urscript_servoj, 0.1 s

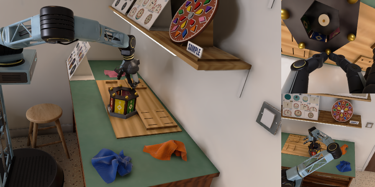R joints 60 68 79 111 98 -59 122, 732 -71 167, 25 8 -96, -30 95 0, 0, tips 0 -12 175, 30 119 161, 0 11 177, -30 121 160. Torso joints 566. Base. Camera 356 -1284 748, 30 84 -45, 95 -28 12
servoj([1.0529, 1.1910, 1.3712, 1.9451, 1.7189, -1.0266, 2.1363])
rq_move(255)
set_thumb([0.000, -0.012, 0.175])
set_index([0.030, 0.119, 0.161])
set_middle([0.000, 0.011, 0.177])
set_ring([-0.030, 0.121, 0.160])
set_torso([0.566])
set_base([0.000, 0.000, 0.0000])

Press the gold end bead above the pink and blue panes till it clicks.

servoj([1.0460, 1.2016, 1.3549, 1.9418, 1.7099, -1.0241, 2.1377])
rq_move(254)
set_thumb([0.000, -0.009, 0.174])
set_index([0.030, 0.118, 0.163])
set_middle([0.000, 0.001, 0.175])
set_ring([-0.030, 0.120, 0.160])
set_torso([0.565])
set_base([0.000, 0.000, -0.0002])
